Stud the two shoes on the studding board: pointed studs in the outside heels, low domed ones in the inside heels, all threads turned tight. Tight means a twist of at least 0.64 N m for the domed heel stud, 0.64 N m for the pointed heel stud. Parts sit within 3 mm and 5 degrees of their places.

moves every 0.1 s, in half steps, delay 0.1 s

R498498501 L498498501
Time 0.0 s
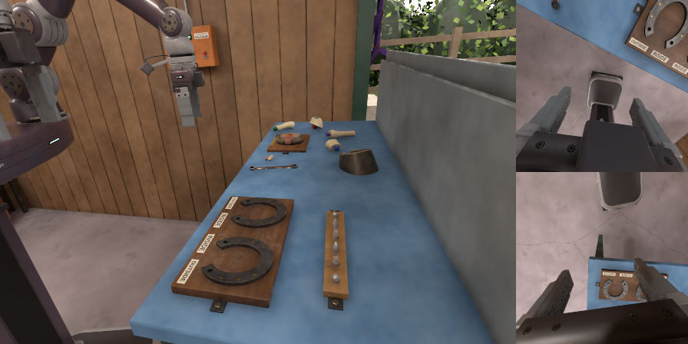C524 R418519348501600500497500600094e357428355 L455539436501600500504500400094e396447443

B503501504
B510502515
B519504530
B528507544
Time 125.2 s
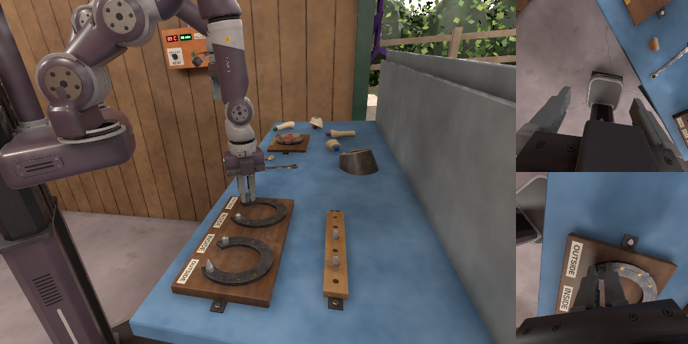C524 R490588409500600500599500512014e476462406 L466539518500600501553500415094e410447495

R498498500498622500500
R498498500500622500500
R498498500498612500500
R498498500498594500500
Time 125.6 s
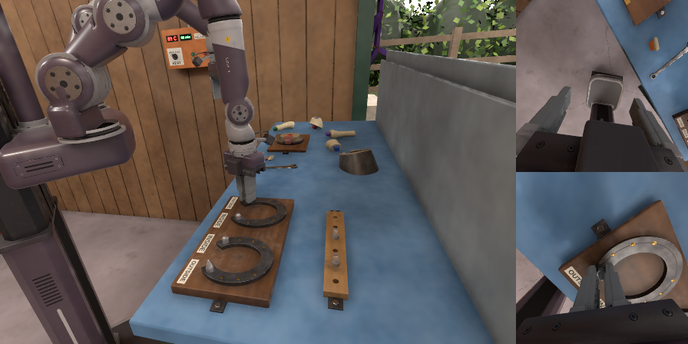C524 R490588409500600500572500431014e476462406 L466539518500600501553500415094e410447495

R498498500500558500500
hold
hold
hold
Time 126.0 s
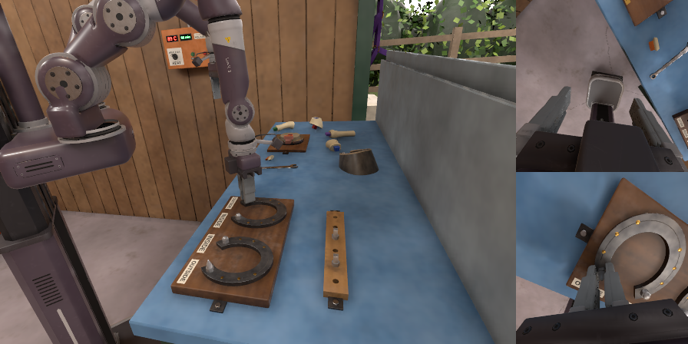C524 R490588409500600500545500411014e476462406 L465539518500600501553500415094e410447495

R498498500500450500512
R498498500500400498500
R498498500500378498500
R496498499500378500500
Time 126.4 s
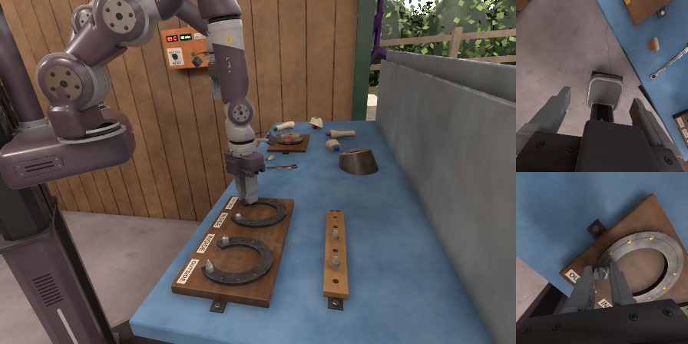C524 R490588409501600500579499439026e476462406 L465539518500600501553500415094e410447495

R496498499500378502500
R498498500502378500500
R498498500502378500500
R498498500502378500500
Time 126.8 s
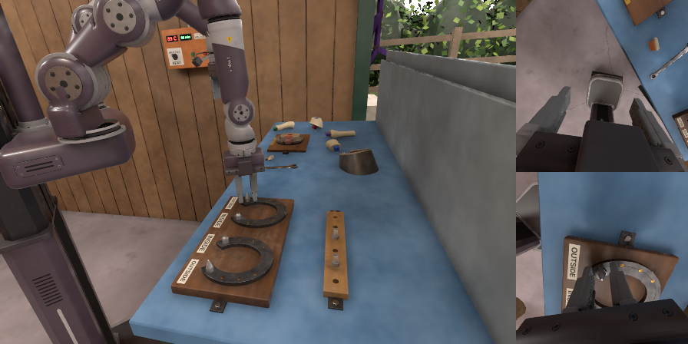C524 R490588408501600500594499534026e476462406 L466539518500600501553500415094e410447495

R496498501500376500500
R498498501500376500500
R498498500500376500500
R498498500502378500500
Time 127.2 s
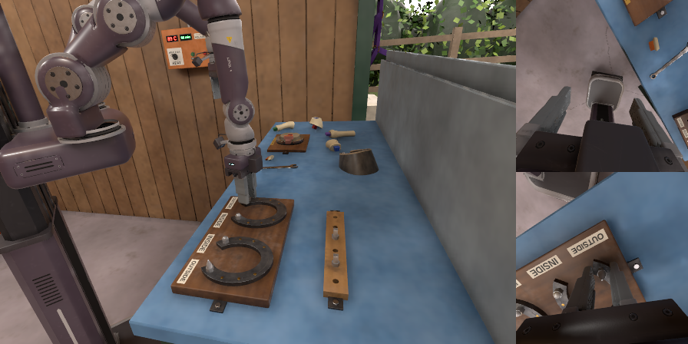C524 R490588409501600500532500595026e476462406 L465539518500600501553500415094e410447495

R498500500501378502500
R498498500500378500500
R498498500500376500500
R498498501500376500500
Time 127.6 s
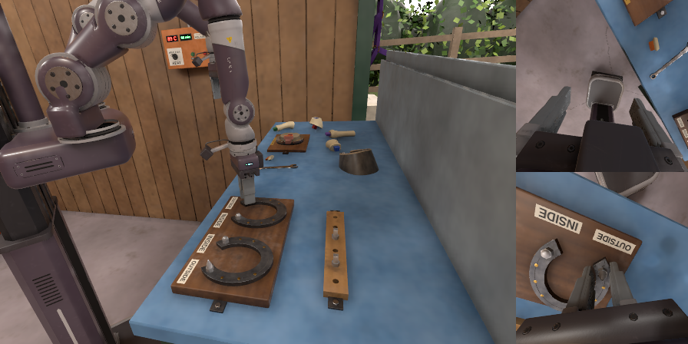C524 R490588408501600500457501590026e476462406 L466539518500600501553500415094e410447495

R498498501502378500500
R498498500502382500500
R498498500502406500500
R498498500500444500475
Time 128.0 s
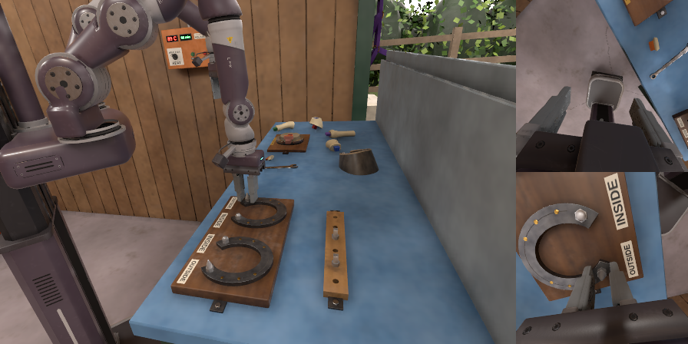C524 R490588409501600500404501527026e476462407 L465539518500600501553500415094e410447495

R498498500500516500500
R498498500500582500500
R498498500500616500500
R498498500500624500500
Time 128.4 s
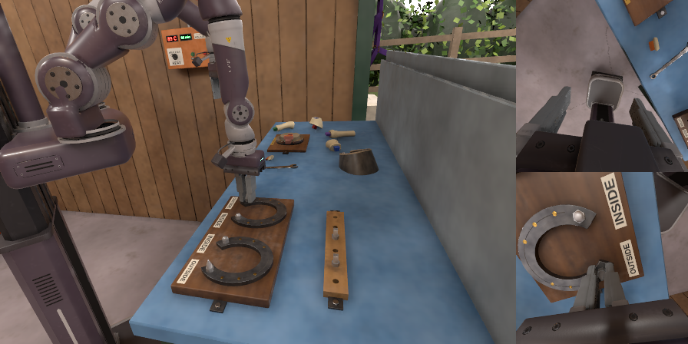C524 R490588408500600500413500548013e477462406 L465539518500600501553500415094e410447495

R498498500498624500500
R498498500498622500500
R498498500498622500500
R498498500500624500500
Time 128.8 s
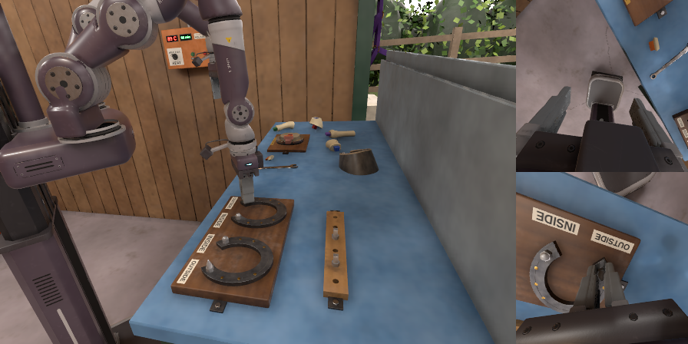C524 R490588409500600500483500598013e477462406 L465539518500600500553500415094e410447495

R498498500500624500500
R498498500498622500500
R498498500498622500500
R498498500498620500500
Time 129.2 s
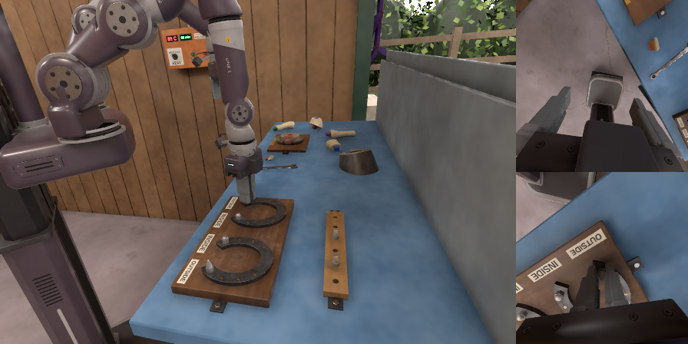C524 R490588409500600500566500575013e477462406 L465539518500600501553500415094e410447495

R498498500498612500500
R498498500498600500500
R498498500498582500500
R498498500500566500500
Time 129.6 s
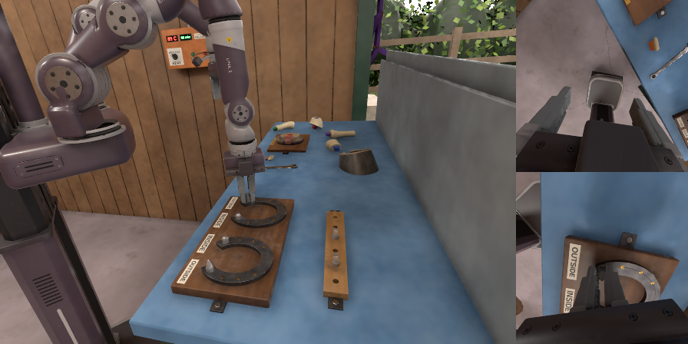C524 R490588409500600500600500502013e477462406 L465539518500600501553500415094e410447495

R498498500500558500500
R498498500500554500500
R498498500498554500500
R498498500498554500500
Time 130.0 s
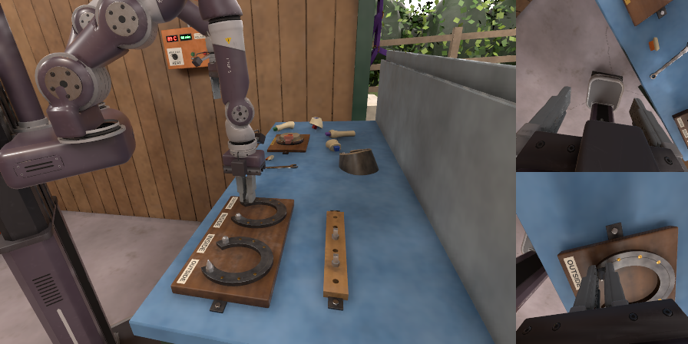C524 R490588409500600500594500466013e477462406 L465539518500600501553500415094e410447495

R498498500500554500500
R498498500500556498500
R498498500500556498500
R498498500498554500500
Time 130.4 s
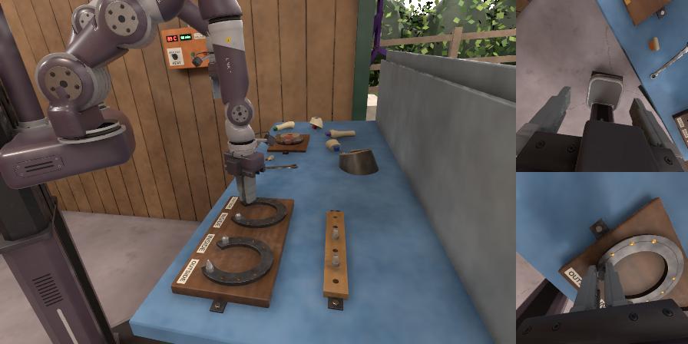C524 R490588409501600500573500432013e477462406 L465539518500600501553500415094e410447495

R498498500498550500500
R498498500500544500500
R498498500500528500500
hold
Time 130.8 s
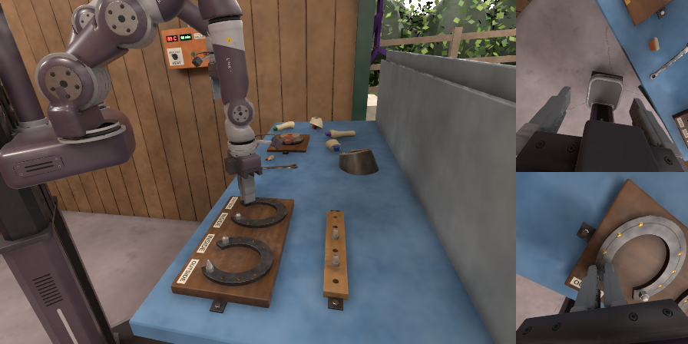C524 R490588409500600500545500411012e477462406 L465539518500600501553500415094e410447495

R498498500500502500500
hold
hold
R498498500500450500514
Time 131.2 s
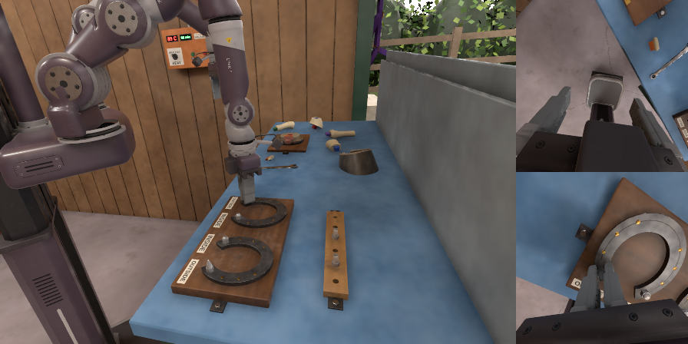C524 R490588409500600500545500410012e477462406 L465539518500600501553500415094e410447495

R498498500500400500500
R498498500500378500500
R498498500502378500500
R496498499502378500500
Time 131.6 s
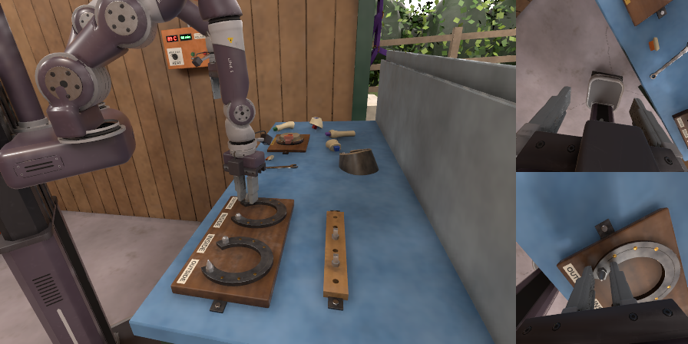C524 R490588409500600500595499468026e476462406 L465539518500600501553500415094e410447495

R496498499502376500500
R498498500500376500500
R498498501500378500500
R498498501502378500500
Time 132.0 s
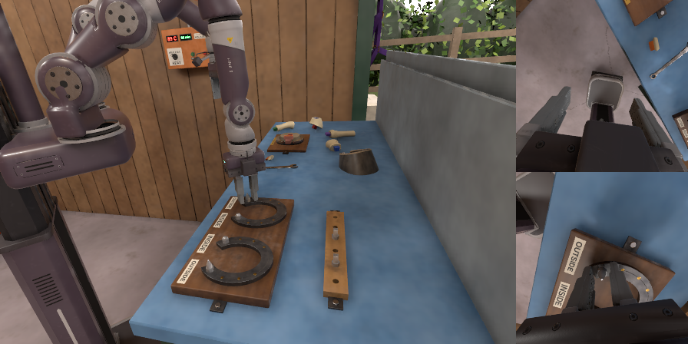C524 R490588408501600500590500544026e476462406 L465539518500600501553500415094e410447495

R498498500502378500500
R498498500502378500500
R498498500500376502500
R496498499500376502500
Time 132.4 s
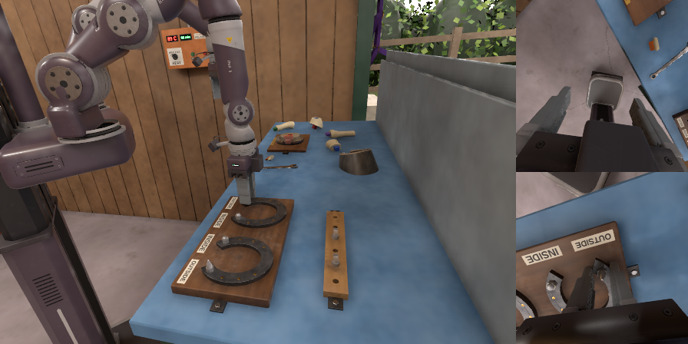C524 R490588409501600500523500597026e477462406 L466539518500600501553500415094e410447495

R496498499502384500500
R498498500502424500500
R498498500500472500474
R500498502500524500500
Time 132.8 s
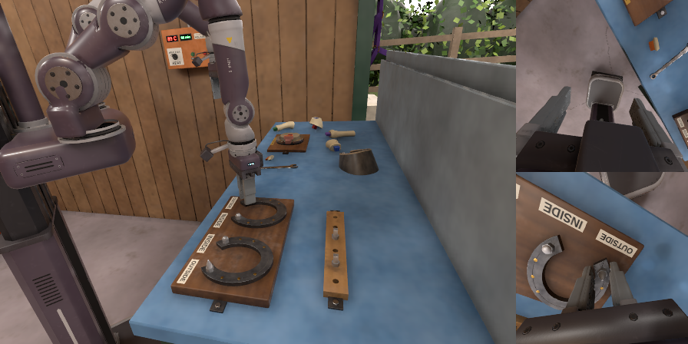C524 R490588408500600500457500590024e477462406 L465539518500600501553500415094e410447495

R498498500500562500500
R498498500500580500500
R498498500500580500500
R498498500500474500500
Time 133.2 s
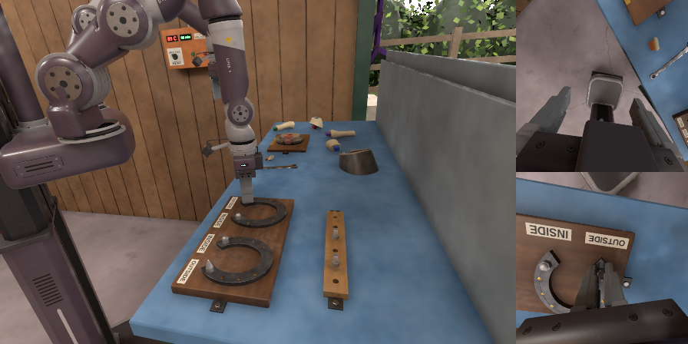C524 R490588409500600500498500600013e477462406 L465539518500600501553500415094e410447495

hold
hold
hold
hold
R498498500500500500513
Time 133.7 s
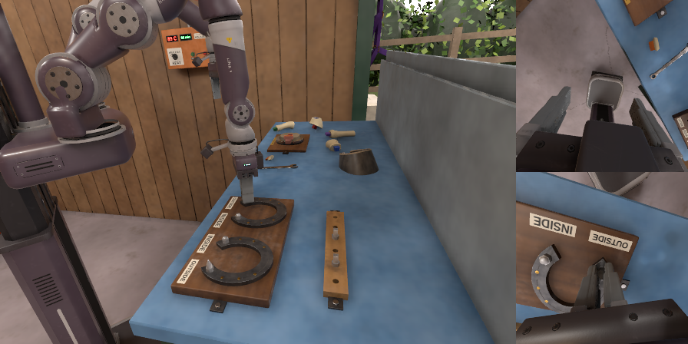C524 R490588409500600500479500598012e477462406 L465539518500600501553500415094e410447495

R498496500500496500520
R498484500500476500500
R498470501502452499500
R501456506502432499500
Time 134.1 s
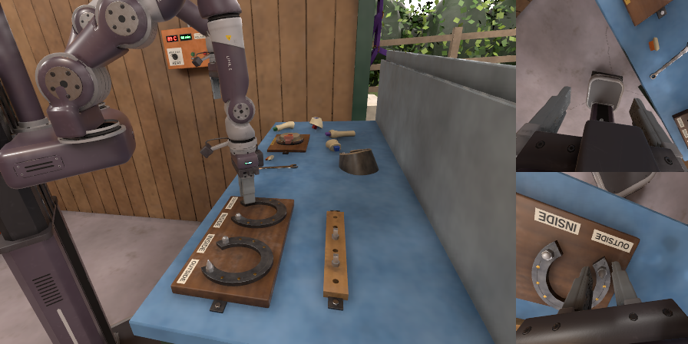C524 R490586408500600500467500595032e476461406 L466539518500600501553500415094e410447495

R502448517500420500500
R512460544500416500500
R522478571500414500500
R530492589500414500500
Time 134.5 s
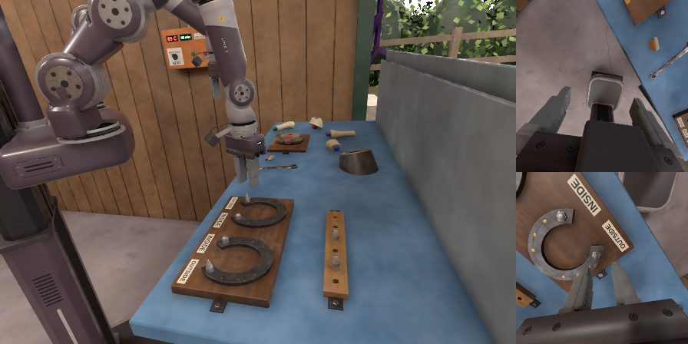C524 R493577417500600500417500555032e470454411 L465539518500600501553500415094e410447495

R533496594500416500500
R531500594502416500500
R531500594502414500500
R529498593502414500500
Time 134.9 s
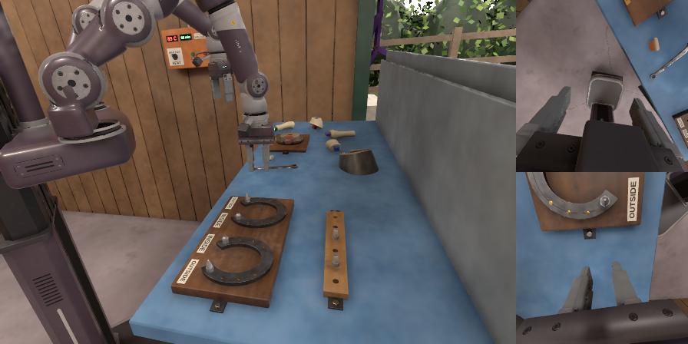C524 R500577437500600500400500496032e469459422 L466539518500600501553500415094e410447495

R531498596502414499500
R531500596502416499500
R533500596502416500500
R531504594502414500500
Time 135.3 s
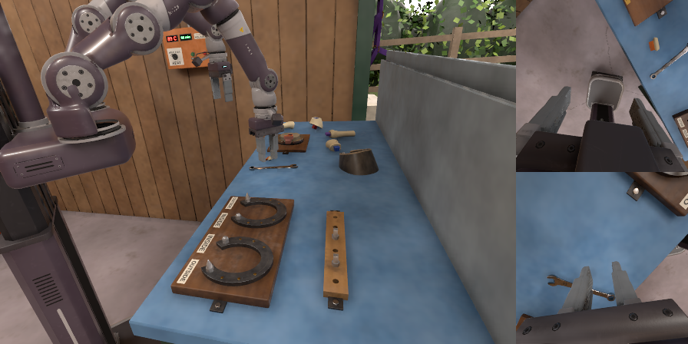C524 R506577454500600499417500445032e469464430 L465539518500600501553500415094e410447495

R530512589502414499500
R526528580504416499500
R523542567502418500500
R516540547502428499500
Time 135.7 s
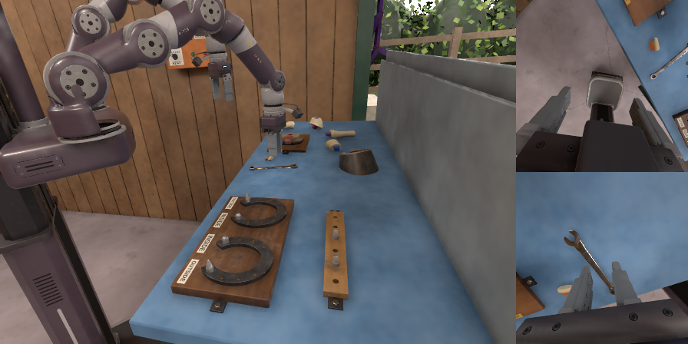C524 R513582474499600499471499404032e471481441 L465539519500600501553500415094e410447495

R510528529502444499500
R505512514502470499500
R501504504502490499500
hold
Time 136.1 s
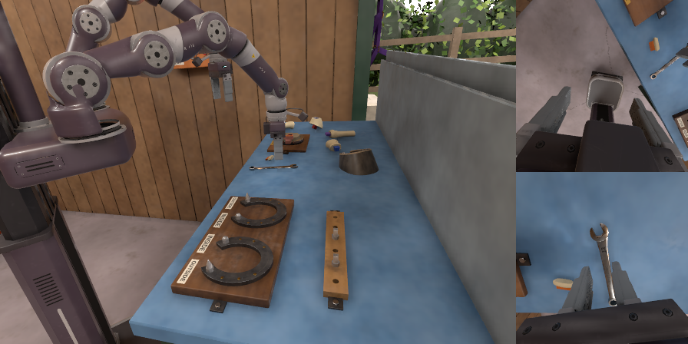C524 R515586478500600500497500400032e471486443 L465539519500600500553500415094e410447495

hold
R499498498
hold
R497504495
R492514490500502500500
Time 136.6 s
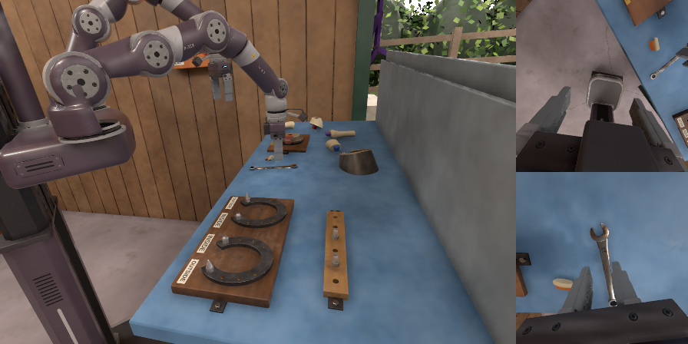C524 R514587478500600500497500400032e471486443 L465539519500600500553500415094e410447495

R493522488
R494524492
R497524497
R498524500
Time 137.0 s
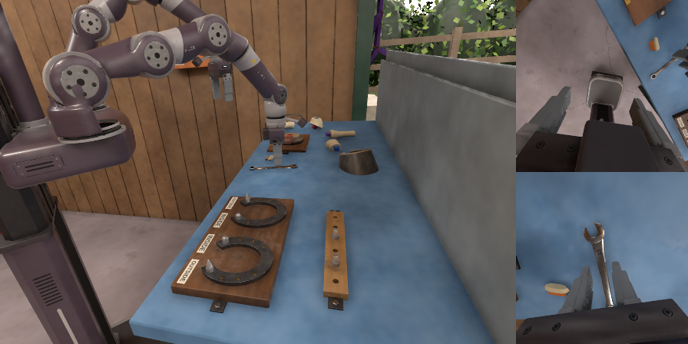C524 R513591476500600500496500400032e472488443 L465539519500600500553500415094e410447495

R499520498
R499514498
R498504500
hold
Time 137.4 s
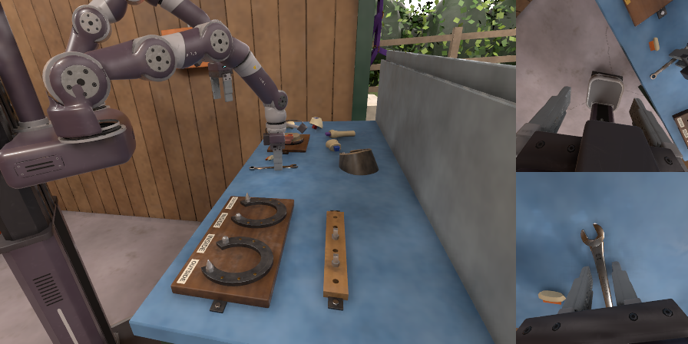C524 R514595476500600500496500400032e472492444 L465539519500600500553500415094e410447495

hold
hold
R499498498500500500468
hold
hold
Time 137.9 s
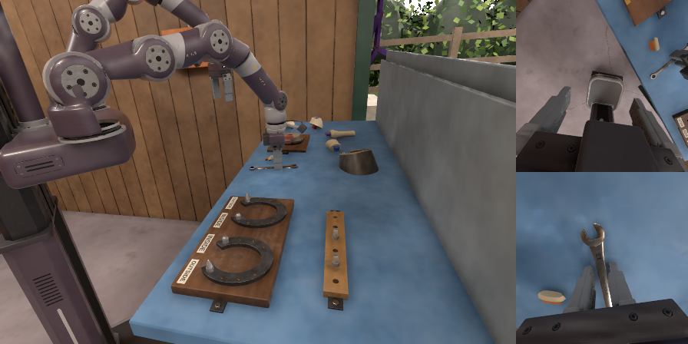C524 R513595476500600500496500400014e472492444 L465539519500600500553500415094e410447495

R498498500
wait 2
R498478500
R499456498500502500500
R494432490500512500500
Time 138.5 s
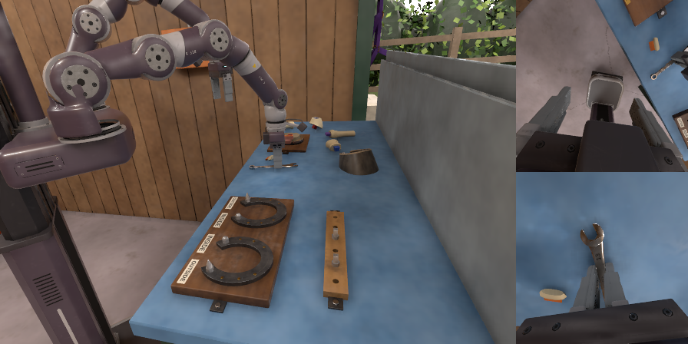C524 R514593476500600500496500400014e472491444 L466539519500600500553500415094e410447495

R483422477500526500500
R464434451500536502500
R448458424500542502500
R439482410498544501500
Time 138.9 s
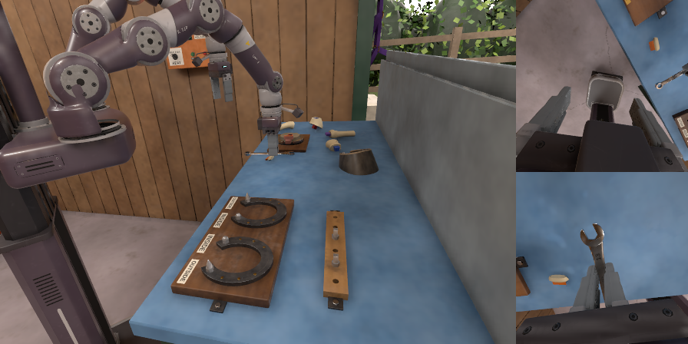C524 R507579467501600501473501404014e468471438 L465539519500600500553500415094e410447495

R435494409498544501500
R433500410498546501500
R433500410498546501500
R431500410498544501500
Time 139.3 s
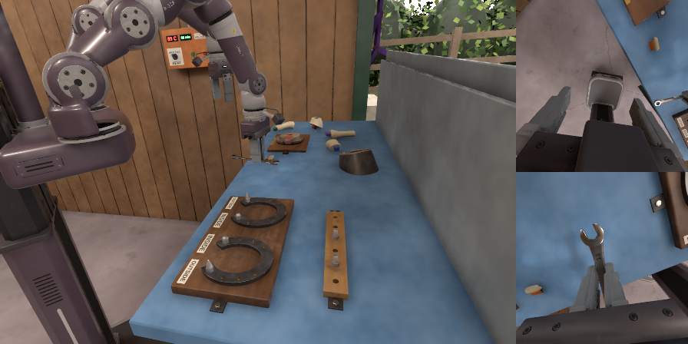C524 R494579449500600500443501418014e465460430 L465539519500600500553500415094e410447495

R431500410500544502500
R433502410500546500500
R438506414498544500500
R458522433498538501500
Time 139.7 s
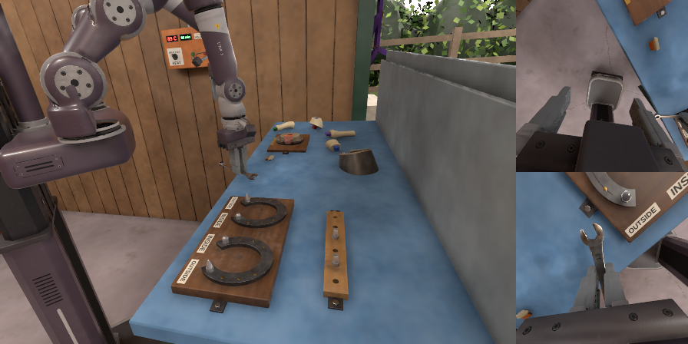C524 R482579433501600501423501437014e464455424 L465539518500600500553500415094e410447495

R482538455500530502500
R496538474500516502500
R501524488
R501510496
